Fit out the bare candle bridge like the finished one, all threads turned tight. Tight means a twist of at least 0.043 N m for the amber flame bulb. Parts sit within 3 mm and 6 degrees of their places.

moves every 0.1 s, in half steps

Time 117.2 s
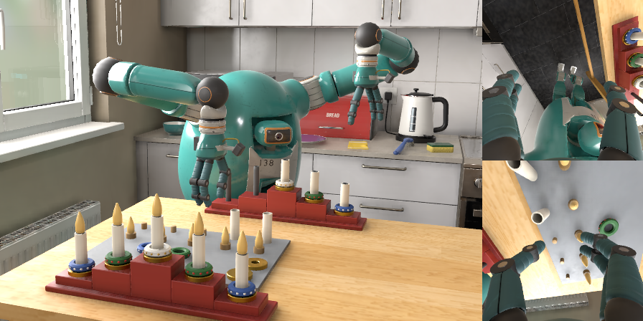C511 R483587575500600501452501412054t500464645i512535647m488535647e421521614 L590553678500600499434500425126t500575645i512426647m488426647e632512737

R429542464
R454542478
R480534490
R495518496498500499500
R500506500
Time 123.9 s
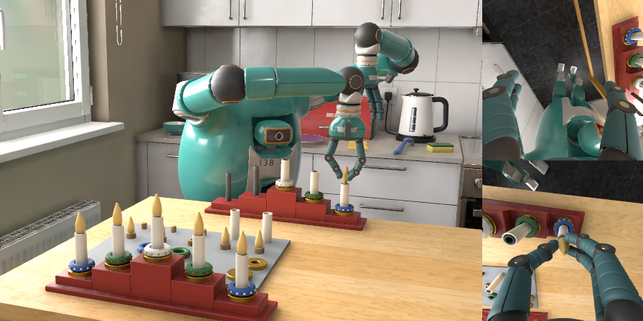C511 R568581618500600500599500484007t500486646i512510647m488511647e494525606 L590553678500600499434500425126t500575645i512426647m488426647e632512737

R498506499
Rm500496499
hold
hold
R500504500499548502500t500509496i500495498m500494497
R500504500499596502500t500510496m500493497
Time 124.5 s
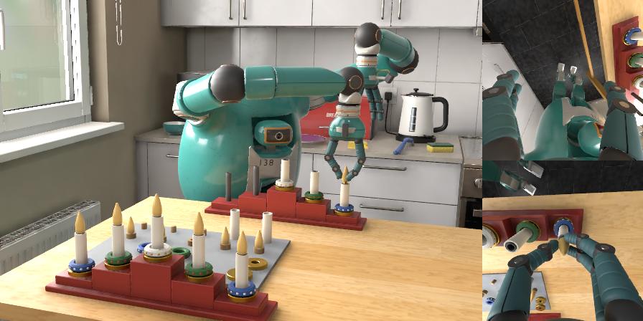C511 R568581618500600499592500461007t500487646i512510646m488511647e494524606 L590554678500600499434500425126t500575645i512426647m488426647e632512737

R502504501500614503500
R502504501500616503500e502484504
R503504500499616502500
R501504498500616500500
R501504498500618500500
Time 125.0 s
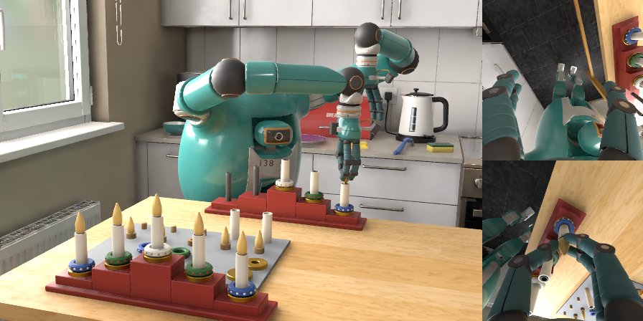C511 R568581619500600500520500402007t500487646i512510646m488511647e494521607 L590554678500600499434500425126t500575645i512426647m488426647e632512737

R501504498500618503500
R501504498500616503500e504482508
R501504498499616502500
R501504498499616502500
R501504498500616503500
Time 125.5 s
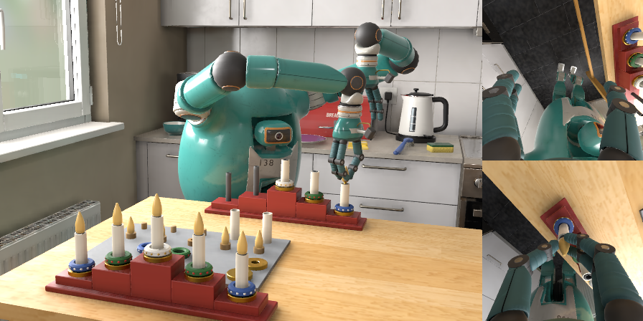C511 R569581618500600500416500446007t500487645i512510646m488511647e495517609 L590553678500600499434500425126t500575645i512426647m488426647e632512737

R501504498502616501500
R500504497500618500500e500480507
R498504499499618502500
R498504499500616503500
R498504499500616503500
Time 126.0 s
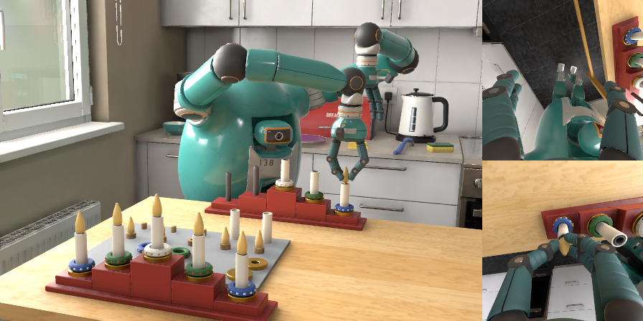C511 R569581617500600500414500550007t500487645i512511646m488512647e495512610 L590554678500600499434500425126t500575645i512426647m488426647e632512737

R498504499499616502500
R499504502499616502500e503476512
R499504502502618501500
R499504502502618501500
R499504502499616502500
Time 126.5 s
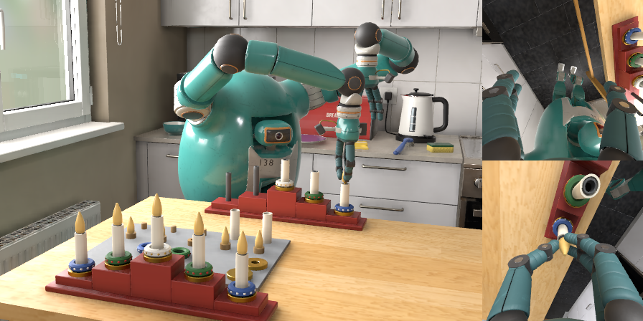C511 R568581617500600500505500600007t500487645i512511646m488512647e495507613 L590553678500600499434500425126t500575645i512426647m488426647e632512737

R500504503499616502500
R500504503500608503500e507474518
R500504503502568501500
hold
R502504501500504500500
